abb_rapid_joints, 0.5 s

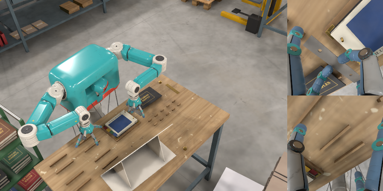R joints 68 80 -61 142 93 -86 -100, 299 -275 93, 2 0 -100, -100 4 -2, 126, tips 0 -73 123, 95 0 110, 0 72 124, -96 0 109. L joints 82 35 -69 111 -92 94 -3, 370 67 84, -1 2 -100, -9 -100 -2, 17, tips 0 16 111, 77 0 121, 0 -15 111, -79 0 120. Torso joints 426. Base. Camera 1271 -843 1494, -47 53 -71, 77 64 -4
T_ROB_R: MoveAbsJ [67.9,80.2,-60.5,142.4,92.7,-86.4,-100.0], vmax, fine, tool0;
T_ROB_R: g_MoveTo 126.1;
T_ROB_R: Set_thumb [0.0,-72.5,123.4];
T_ROB_R: Set_index [95.2,0.0,109.6];
T_ROB_R: Set_middle [0.0,72.3,123.6];
T_ROB_R: Set_ring [-96.0,0.0,108.6];
T_ROB_L: MoveAbsJ [82.5,34.8,-68.6,111.1,-92.0,94.5,-3.3], vmax, fine, tool0;
T_ROB_L: g_MoveTo 17.0;
T_ROB_L: Set_thumb [0.0,15.6,110.8];
T_ROB_L: Set_index [77.0,0.0,120.9];
T_ROB_L: Set_middle [0.0,-14.9,110.8];
T_ROB_L: Set_ring [-79.1,0.0,120.5];
Set_torso [426.0];
Set_base [0.0,0.0,0.0];

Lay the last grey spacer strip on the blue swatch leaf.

T_ROB_R: Set_thumb [0.0,-72.3,123.4];
T_ROB_R: Set_index [96.4,0.0,108.1];
T_ROB_R: Set_middle [0.0,71.6,123.7];
T_ROB_R: Set_ring [-95.4,0.0,109.2];
T_ROB_L: MoveAbsJ [82.4,31.5,-69.8,112.1,-93.1,93.9,0.9], vmax, fine, tool0;
T_ROB_L: g_MoveTo 2.2;
T_ROB_L: Set_thumb [0.0,11.8,108.5];
T_ROB_L: Set_index [77.8,0.0,121.0];
T_ROB_L: Set_middle [0.0,-10.0,107.3];
T_ROB_L: Set_ring [-78.7,0.0,120.6];
